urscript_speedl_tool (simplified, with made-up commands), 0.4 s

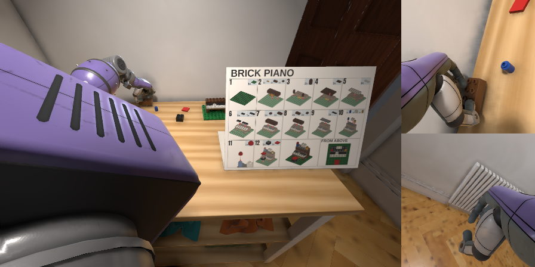R 527 65 -347, 1 100 0, 98 -1 -18, 7, tips 17 31 107, 18 63 108, 6 44 74, -10 40 66. L -282 361 691, -19 97 18, -68 0 -73, 15, tips 17 -25 106, 17 -67 108, 6 -44 68, -10 -41 60. Base. Head 60 40. Camera 391, 0 64 76, 100 0 0

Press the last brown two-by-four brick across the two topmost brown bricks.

right: speedl(in_tool([0.000, 0.000, 0.000, 0.00, 0.00, 0.00]), a=5)
right: rq_move(238)
right: set_thumb([0.000, 0.000, 0.000])
right: set_index([0.000, 0.000, 0.000])
right: set_middle([0.000, 0.000, 0.000])
right: set_ring([0.000, 0.000, 0.000])
left: speedl(in_tool([0.126, -0.111, -0.107, -0.01, -0.01, 0.00]), a=5)
left: rq_move(254)
left: set_thumb([0.000, 0.000, 0.000])
left: set_index([0.000, 0.000, 0.000])
left: set_middle([0.000, 0.000, -0.008])
left: set_ring([0.000, -0.003, -0.005])
set_base([0.000, 0.000, 0.000])
set_head([0.00, 0.00])
